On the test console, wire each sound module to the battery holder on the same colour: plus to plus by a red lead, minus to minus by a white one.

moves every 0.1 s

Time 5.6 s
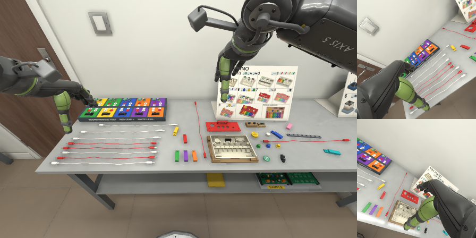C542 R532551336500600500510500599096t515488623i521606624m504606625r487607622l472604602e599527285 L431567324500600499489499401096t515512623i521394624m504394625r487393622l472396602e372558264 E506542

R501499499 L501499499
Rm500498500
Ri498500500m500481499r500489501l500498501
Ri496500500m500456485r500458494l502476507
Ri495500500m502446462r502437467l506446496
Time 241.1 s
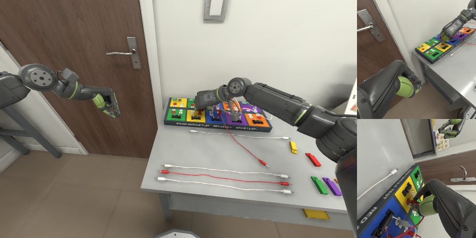C542 R527603376499584554400499499000t515537624i516558626m507545564r490543557l478541552e597561293 L443585345534593485460500408000t514462623i519451625m506456569r490459561l479460555e374546266 E506542

R500502499500511499500t502517494i503482493 Li500498500
R501502499500512500500t503520492i504479491m500500499 Li500498500
R501502499501510500500t503522491i504477490 Li500498500
Rt504525489i505475488 Li500498500
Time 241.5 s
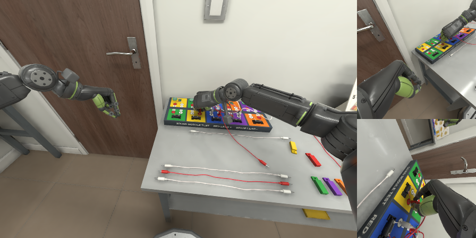C542 R527603376507584554401499515000t515538624i516557626m507545563r490543556l479541551e598558293 L443585345534593485460500408000t514462623i519451625m506456569r490459561l479460555e374546267 E506542

R502501499500502500500i505474487l500501500 Li500498500
Rt504525489 Li500498500
Lt501497499i500498500
Li500498500
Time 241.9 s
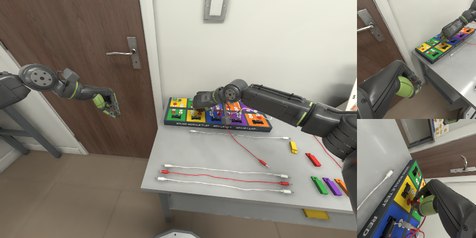C542 R527603376508584554401499516000t514538624i516557625m507545563r490543556l478542551e598558293 L443585345534593485460500408000t514462623i519451625m506456569r490459561l479460555e374546267 E506542

R502502499500506499500 Li500498500
R502503499500513499500 Li500498500
R501504499500517500500e495488503 Li500498500
R501505500499518500500 Li500498500
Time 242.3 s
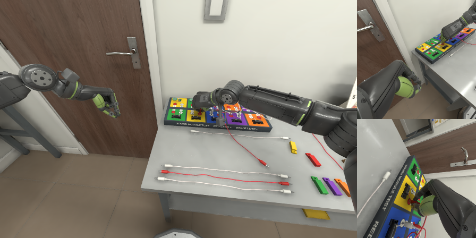C542 R527604375516584552405499531000t515538624i516557625m507545563r490543556l478542551e597554293 L443585345534593485460500408000t514462623i519451625m506456569r490459561l479460555e374546267 E506542

R502503500500513500500 Li500498500
Li500498500
R503502499 Li500498500
Li500498500
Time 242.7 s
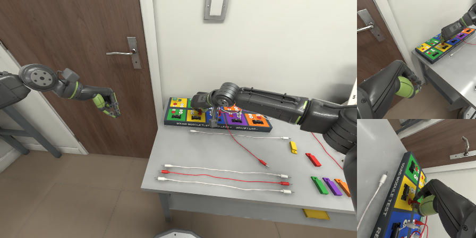C542 R527604376522584550409499541000t515538624i516557625m507545563r490543556l478542551e596553294 L443585345534593485460500408000t514462623i519451625m506456569r490459561l479460555e374546267 E506542

Rt504527487i505473487 Li500498500
R503502499499496499500t504528487 Li500498500
R502503500499491499500 Li500498500
R503504500499487500500i505472486 Li500498500
